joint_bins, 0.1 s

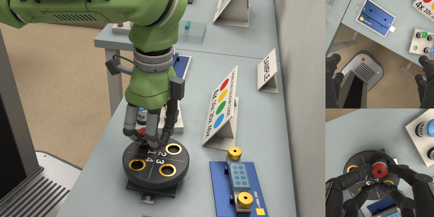R joints -14 26 18 53 140 119 64, 591 -71 76, 0 0 -100, 0 100 0, 20, tips 19 -18 145, 18 18 146, -18 4 146, -18 -5 145. L joints 0 -57 65 117 120 148 -105, 327 199 222, 22 0 -98, 69 -71 15, 126, tips 18 74 147, 18 -74 147, -18 -74 147, -18 74 147. Torso joints 789. Camera 827 -467 481, -39 70 -60, 87 49 2

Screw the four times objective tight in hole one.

129 128 126 132 127 130 164 10 128 128 128 128 128 128 128 128 128 128 128 128 128 128 128 128 128 128 128 255 128 128 128 128 128 128 128 128 128 128 128 128 128
